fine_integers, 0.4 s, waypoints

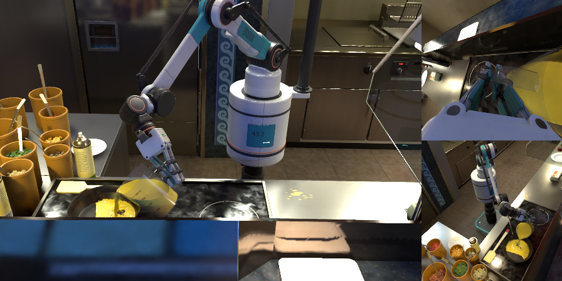R 740 -347 161, 56 55 -62, 0 -75 -66, 10. Camera 1717 -261 862, -87 2 -50, 0 100 3
74003,-34696,16135,-23361,2625,-7153,958

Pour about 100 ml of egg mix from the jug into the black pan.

73943,-34674,16257,-23622,2546,-7221,26
